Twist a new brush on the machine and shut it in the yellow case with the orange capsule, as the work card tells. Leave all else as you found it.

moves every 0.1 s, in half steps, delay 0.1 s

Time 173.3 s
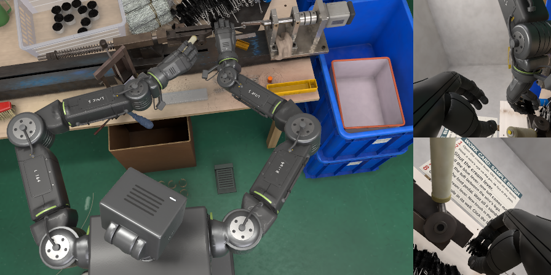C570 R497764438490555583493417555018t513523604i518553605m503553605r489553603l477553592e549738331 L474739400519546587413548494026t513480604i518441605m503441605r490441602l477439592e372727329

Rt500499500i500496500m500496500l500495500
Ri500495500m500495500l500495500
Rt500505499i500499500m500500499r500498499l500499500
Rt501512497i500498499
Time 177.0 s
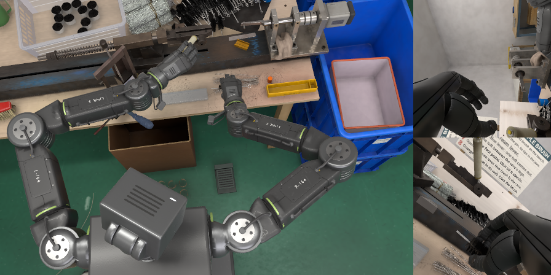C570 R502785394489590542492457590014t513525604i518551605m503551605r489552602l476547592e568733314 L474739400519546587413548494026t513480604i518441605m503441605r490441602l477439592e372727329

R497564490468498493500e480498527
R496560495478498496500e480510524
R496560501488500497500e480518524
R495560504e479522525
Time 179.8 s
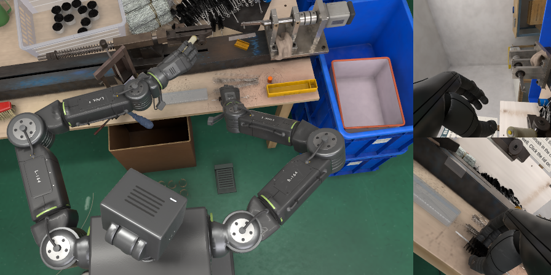C570 R501804394492597525490474596024t513522603i517559606m503558605r490559602l476557592e563736319 L474739400519546587413548494026t513480604i518441605m503441605r490441602l477439592e372727329

Rt499490501
hold
Rt499490501
Rt499490502
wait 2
R500488493t499490501
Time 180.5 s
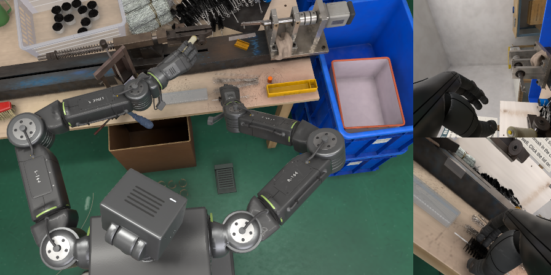C570 R501804394492597525490475596027t513520604i517559606m503559605r490559602l477561592e563735319 L474739400519546587413548494026t513480604i518441605m503441605r490441602l477439592e372727329

R503468493t499489501
R511444509498500497500
R524428530496500495500t500503500
R537426552495500494500t501509499
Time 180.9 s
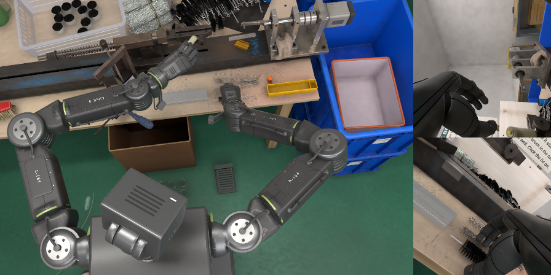C570 R503799395493597524490475596037t512510605i517559606m503559605r490559602l477561592e564732318 L474739400519546587412548494026t513480604i518441605m503441605r490441602l477439592e372727329

R545430566494500492500e483456514
R543442563494500492500e480458517
R535454552495500494500
R519472530t500501500
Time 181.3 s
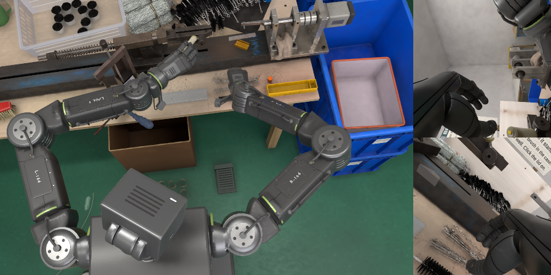C570 R510788405497598521489479597028t513518605i517559606m503559605r490559602l477561592e563724319 L474739400519546587413548494026t513480604i518441605m503441605r490441602l477439592e372727329

R509486513
hold
hold
R496502495
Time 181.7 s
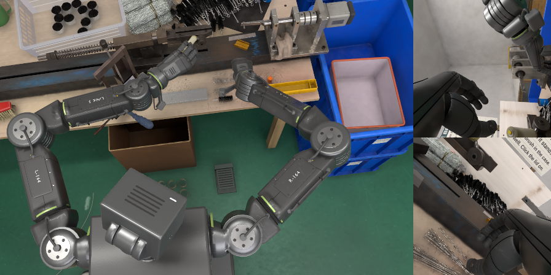C570 R512785408498598520489479597028t513519605i517559606m503559605r490559602l477561592e562723319 L474739400519546587412548494026t513480604i518441605m503441605r490441602l477439592e372727329

hold
Ri500501500
Rt499493501i499508501m500494497r500496498l500499500
Rt500483501i498519501m501482482r501482487l502488496
Rt500475499i496525498m502478465r501476472l505475484
Rt500477498i496521497m502485466r501480461l505475469
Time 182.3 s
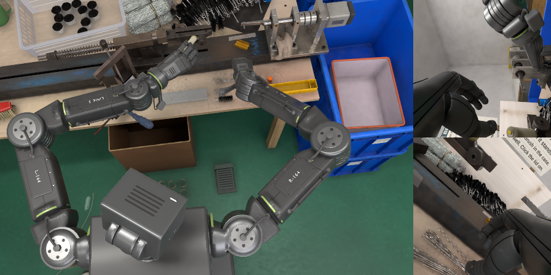C570 R512785408498598520489479597038t513508606i516573607m504545594r491547595l478553590e562723319 L474739400519546587413548494026t513480604i518441605m503441605r490441602l477439592e372727329

Rr501492467l503485465
Rm500500490r500499482l500496477
Rm500501495r500501494l500500491
hold
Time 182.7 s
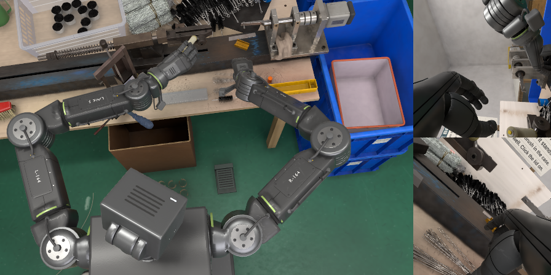C570 R512785408498598520489479597060t512490603i513589604m505536564r491533557l482532554e562723319 L474739400519546587413548494026t513480604i518441605m503441605r490441602l477439592e372727329

Rt500504501i500499500r500500499l501500497
R496504495497500500500t500509500i500494502
R496508498494502499500t500513495i500489497
R497512500492504499500t500513489i500485490l500500499
R496516501489506498500t500511487i500488487
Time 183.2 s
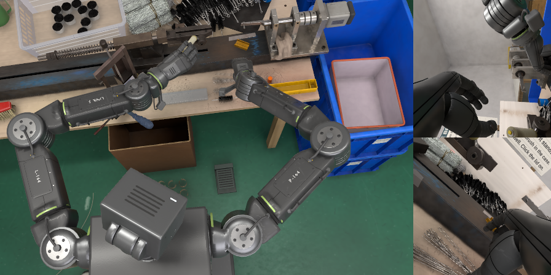C570 R512785408498598519489481598044t512501602i513579604m505537562r491533556l482533551e562723320 L474739400519546587412548494026t513480604i518441605m503441605r490441602l477439592e372727329

R497518502486508498500t501510491i501491490
R495518504484508499500t501511496i501490496
R495518504484508499500t501510499i501489499
R495520504487506499500t501512499i501490499
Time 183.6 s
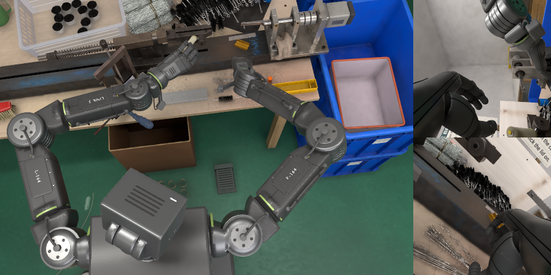C570 R512788409499599512493488599024t513515591i514565592m505537562r491533556l482533550e558722323 L474739400519546587412548494026t513480604i518441605m503441605r490441602l477439592e372727329

R495524504489506498500i501492500
R497526502492504499500i501495500
R496528501493504497500t501503500i501495500
R496530501t500498500i501495498
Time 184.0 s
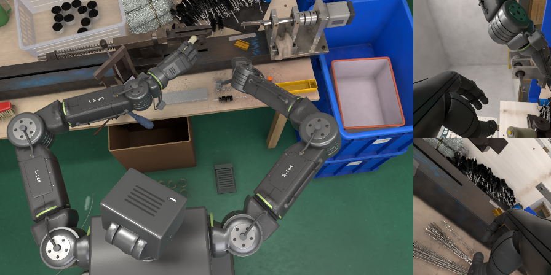C570 R512792411500600506496494600009t514525590i515555592m505537562r491533556l482533550e556723325 L474739400519546587412548494026t513480604i518441605m503441605r490441602l477439592e372727329

R496534501497502500500t500494500i500499500
R497534502t500501500i500499500
R496536501t501506498i501494498m500500499r500500499l500500499
R496536501t500499500i499500500m500499500r501500500l501500500
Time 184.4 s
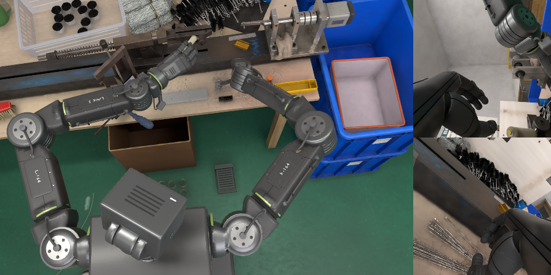C570 R512797412500600505497495600009t514523590i515552591m505537562r491533555l482533550e554725327 L474739400519546587412548494026t513480604i518441605m503441605r490441602l477439592e372727329

R496536501t500502500
R496536501t500500501i499503501m500500501r500500501
R497532500
R496526498
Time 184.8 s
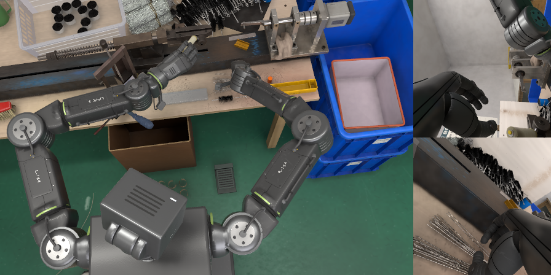C570 R512802413500600505497495600006t515526590i515552591m505536563r492533556l483533550e553728329 L474739400519546587412548494026t513480604i518441605m503441605r490441602l477439592e372727329

R496518495e478520518
hold
hold
R497502492497500500500
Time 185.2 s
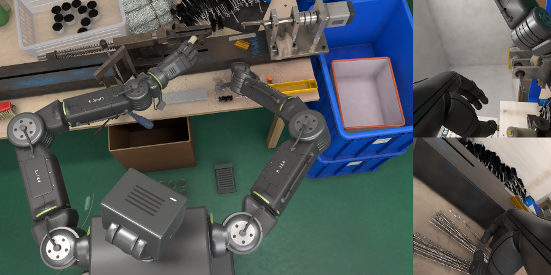C570 R512805414500600505497495600006t515526591i515552591m505536563r492533556l483533550e552729329 L474739400519546587412548494026t513480604i518441605m503441605r490441602l477439592e372727329

hold
hold
hold
hold
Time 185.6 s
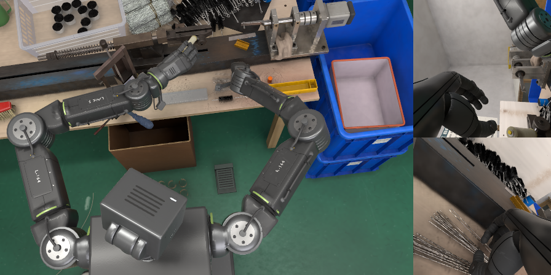C570 R512805414500600504497496600006t515526591i515552591m505536563r492533556l483533550e551728330 L474739400519546587413548494026t513480604i518441605m503441605r490441602l477439592e372727329

hold
hold
R497502492
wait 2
R497508492
R497512492
R497518492
R497518492
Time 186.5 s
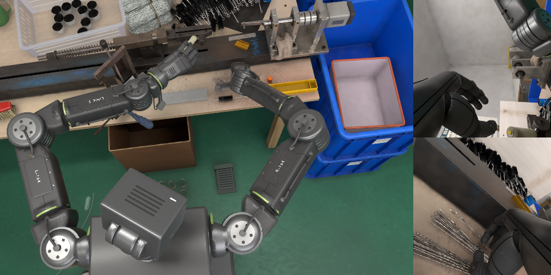C570 R512806414500600504497496600006t515526590i515552591m505536563r492533556l483533550e551729330 L474739400519546587413548494026t513480604i518441605m503441605r490441602l477439592e372727329

R499514491
hold
hold
hold
